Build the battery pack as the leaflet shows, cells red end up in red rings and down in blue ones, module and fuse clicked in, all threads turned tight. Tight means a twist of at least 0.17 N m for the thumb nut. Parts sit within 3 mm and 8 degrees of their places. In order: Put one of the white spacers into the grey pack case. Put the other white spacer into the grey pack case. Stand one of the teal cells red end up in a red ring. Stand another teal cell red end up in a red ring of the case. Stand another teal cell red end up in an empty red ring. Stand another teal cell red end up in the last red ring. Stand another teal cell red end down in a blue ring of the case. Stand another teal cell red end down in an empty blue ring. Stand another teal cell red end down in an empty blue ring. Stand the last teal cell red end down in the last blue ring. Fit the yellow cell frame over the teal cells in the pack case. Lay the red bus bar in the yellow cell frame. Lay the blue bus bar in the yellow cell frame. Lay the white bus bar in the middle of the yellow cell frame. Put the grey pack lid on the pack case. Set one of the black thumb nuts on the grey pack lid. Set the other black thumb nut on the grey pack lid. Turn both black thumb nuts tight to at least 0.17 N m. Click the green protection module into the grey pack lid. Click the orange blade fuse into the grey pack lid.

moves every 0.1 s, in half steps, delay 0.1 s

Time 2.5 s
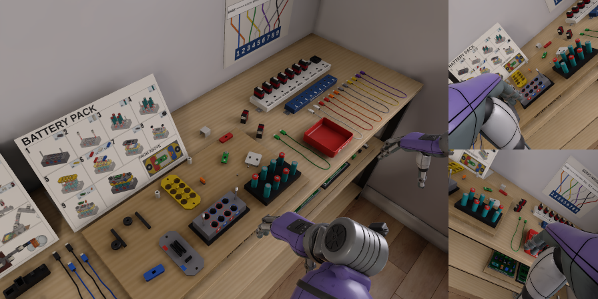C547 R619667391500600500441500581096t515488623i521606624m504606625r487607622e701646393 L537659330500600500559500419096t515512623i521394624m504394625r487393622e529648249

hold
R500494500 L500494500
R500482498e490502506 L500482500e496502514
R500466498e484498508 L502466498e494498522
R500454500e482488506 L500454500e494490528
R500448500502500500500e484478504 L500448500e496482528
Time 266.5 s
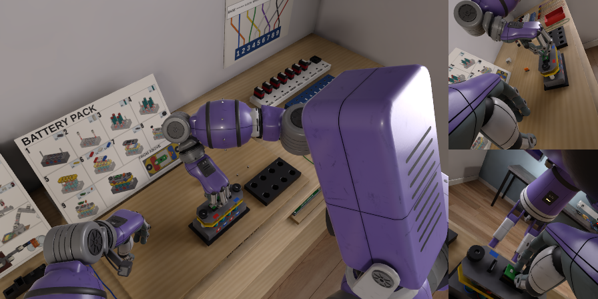C547 R500686379506600494570491429002t515539623i524557625m506554624r490541564e547634391 L456673337500600500470500405027t515474625i524432625m507432626r490459566e457639244

Rr500500497
Rr500500497
hold
R500522502500500500500r500501497
hold
R500522500498500502500
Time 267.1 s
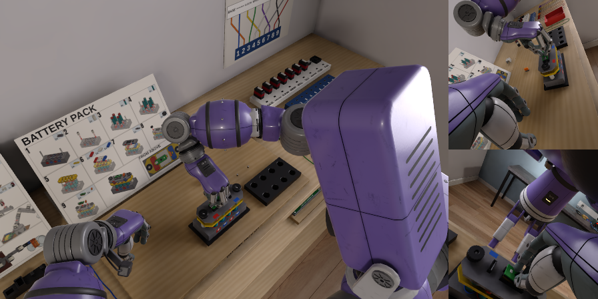C547 R500686379506600494570491429001t515539624i523557625m506554624r490541559e547634391 L456673337500600500470500405027t515474625i524432625m507432626r490459566e457639244

Rr500501498
R500522500496500504500e506504506
R498522500496500504500
R498522500496500504500
R498524500496500504500t501506498i499497499m500499500
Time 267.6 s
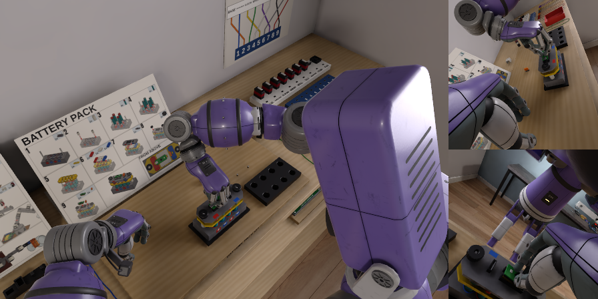C547 R500686379504600492570491429001t515539624i524556625m506554624r490543556e548633392 L456673337500600500470500405027t515474625i524432625m507432626r490459566e457639244

R498524500496500504500t501507498i499496499
R498526500t501505498i499497499r500500501
hold
Rr500499502
hold
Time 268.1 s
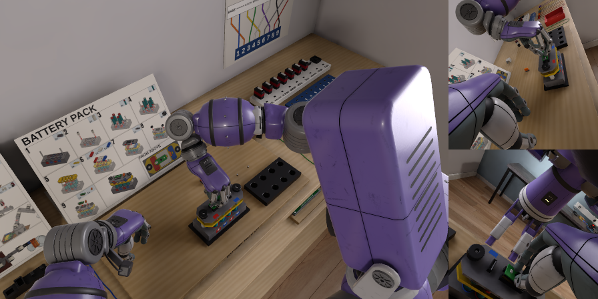C547 R500686379503599490570491429001t515539623i523557625m506554624r490542558e549634393 L456673337500600500470500405027t515474625i524432625m507432626r490459566e457639244

hold
R496524498498500502500
hold
R496522498498500504500
R496518498498500504500
hold
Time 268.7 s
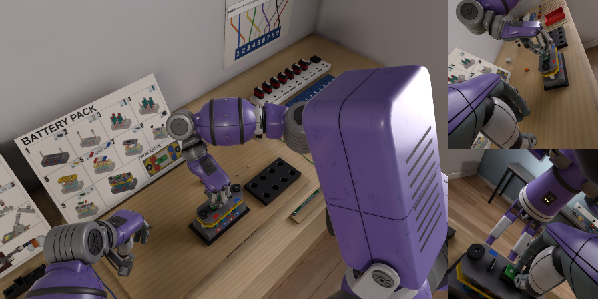C547 R500686379501599489570491429001t515539623i523556625m506554624r490542558e550634393 L456673337500600500470500405027t515474625i524432625m507432626r490459566e457639244

R496516498498500502500t501506498r500500501
Rt501507498i499496499r500501500
R496516498498500502500t501509498m500498499r500501499
Rt501509497i499495499r500501498
hold
R498516498
R498514498
R496512498
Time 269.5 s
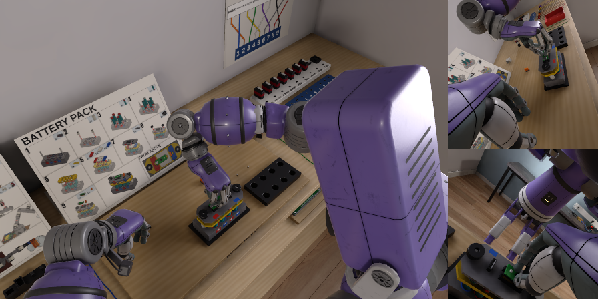C547 R500686379501599488570491429001t515540623i523556625m506554624r490543557e550634394 L456673337500600500470500405027t515474625i524432625m507432626r490459566e457639244

R496510498r500500499
R496508498
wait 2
R498504500
R500500502
R502496502498500502500
R504494504
R506494508498500504500
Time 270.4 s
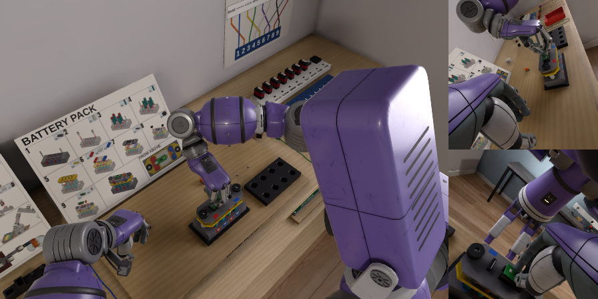C547 R500686379500599487570491429000t515541623i523556625m506554624r490543556e550634394 L456673337500600500470500405027t515474625i524432625m507432626r490459566e457639244

R508496510t499494502i501501500m500502501r500497510
R508498510
R506500506m500502501
R504500502500500502500t500498501
hold
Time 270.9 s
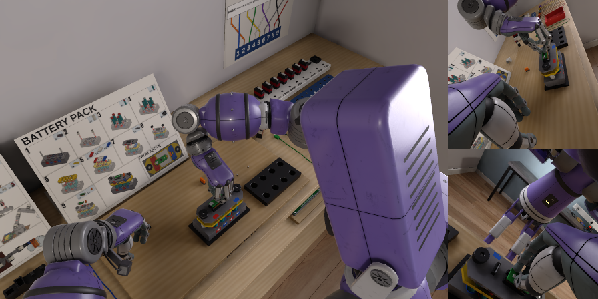C547 R501685381498599487570492429002t515538624i524556625m506555625r490540566e553633396 L456673337500600500470500405027t515474625i524432625m507432626r490459566e457639244

hold
R498498498502500498500 L500500500
R494498496504500494500
R492498494508500490500
R490498494510498488500
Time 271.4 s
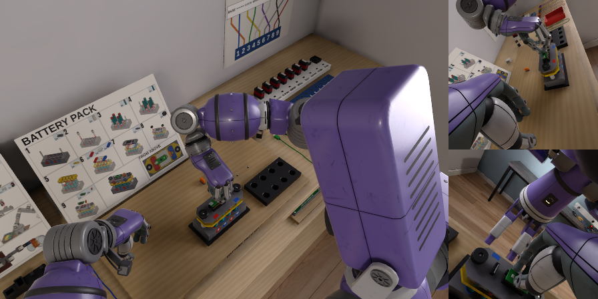C547 R501684380501599489570492429003t515538624i524556625m506555625r490540566e551633394 L456673337500600500470500405027t515474625i524432625m507432626r490459566e457639244

R492498494508498490500
R494500496504500494500
R498504498
R498506500
R500506500
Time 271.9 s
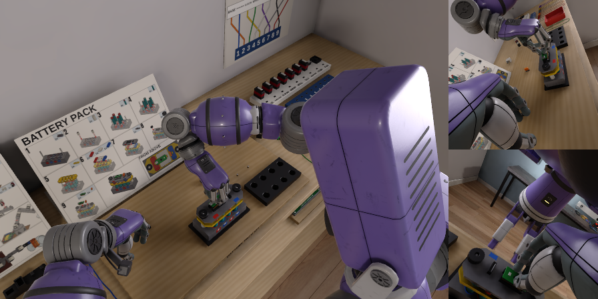C547 R500684380506600493569491429003t515538624i524556625m506555625r490540566e547633391 L456673337500600500470500405027t515474625i524432625m507432626r490459566e457639244

R500504500
R500504498
R500504496
R502504496
hold
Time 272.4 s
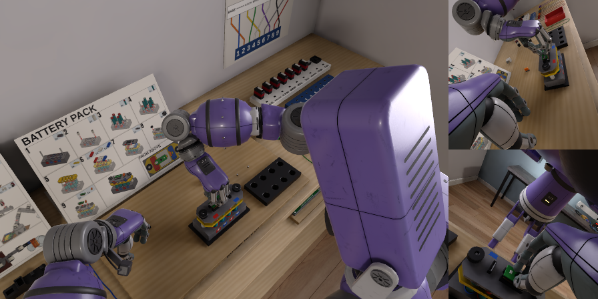C547 R500685379506600493570491429003t515538624i524556625m506555625r490540566e548633392 L456673337500600500470500405027t515474625i524432625m507432626r490459566e457639244

R500504498
Ri499499501
hold
hold
hold
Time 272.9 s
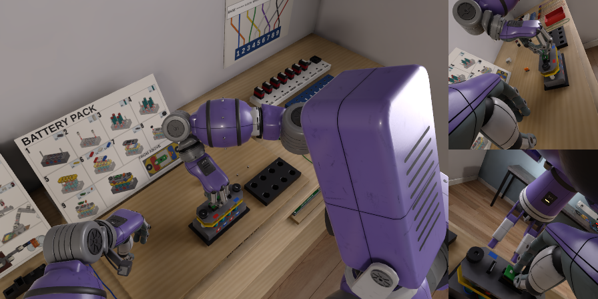C547 R500685379506600493569491429002t515538624i523555626m506555625r490540566e548634392 L456673337500600500470500405027t515474625i524432625m507432626r490459566e457639244

hold
R502504502i501501499
hold
R502506502
hold
hold
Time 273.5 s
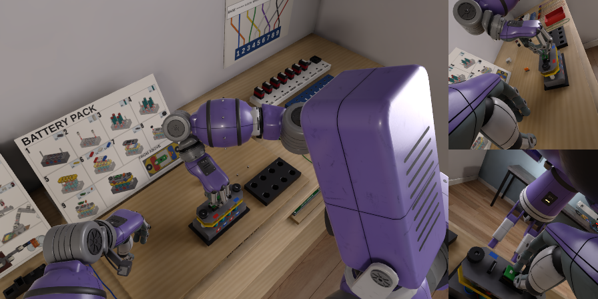C547 R500685379506600493570491429003t515538624i524556625m506555625r490540566e548634392 L456673337500600500470500405027t515474625i524432625m507432626r490459566e457639244

R502504502496500504500
R504504502492500508500m500501501
R504506504488502512500i500499500
R504506502488502512500t501500500
R502508502492500508500
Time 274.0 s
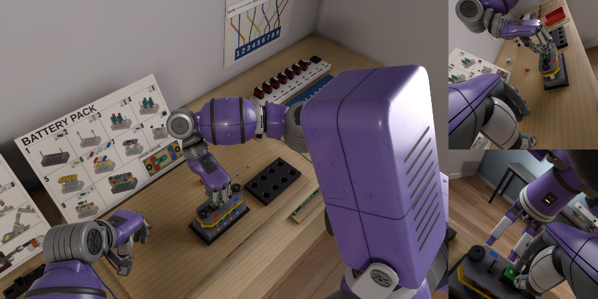C547 R500686379499599487570491429003t515538624i524556625m506555625r490540566e552635395 L456673337500600500470500405027t515474625i524432625m507432626r490459566e457639244

R500510500i499500500
R500510500m500502501
R500510500
hold
hold
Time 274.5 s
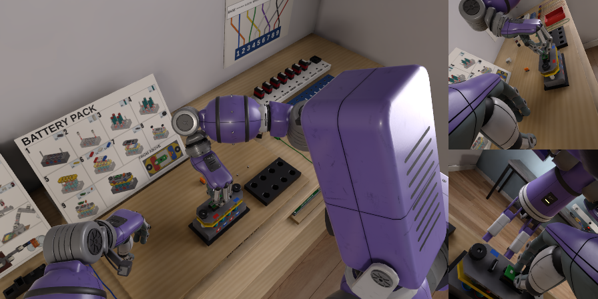C547 R500686379497599485570491429003t515538624i523556625m506555625r490540566e553635396 L456673337500600500470500405027t515474625i524432625m507432626r490459566e457639244

R500510500502500498500i500499501m501502501
R498512500504500496500t501499501
R498512498i500499500
R498514498502500496500t501499501
R500516500
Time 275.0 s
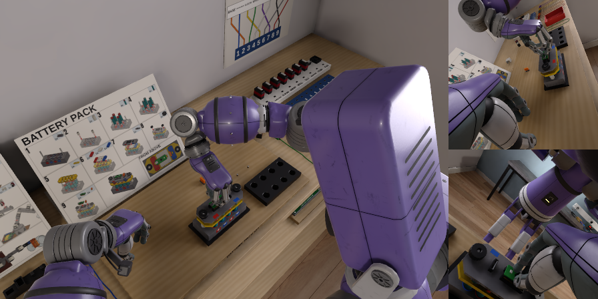C547 R500686379498599487570492429002t515538625i523556626m507556625r490540566e552635395 L456673337500600500470500405027t515474625i524432625m507432626r490459566e457639244

R500518500m500502501
R500516500
R500516500
Rt502498500
Ri501500500
